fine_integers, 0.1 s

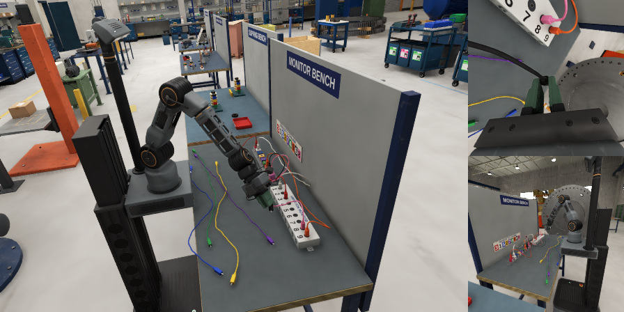R 456 -323 172, 38 -54 -75, 62 -45 64, 13. Base. Camera 234 -1137 853, 12 86 -49, 98 -18 -8
45598,-32282,17184,22077,10204,1659,1261,0,0,0

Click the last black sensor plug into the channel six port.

47689,-31425,16573,22992,9120,3093,0,2,0,-1
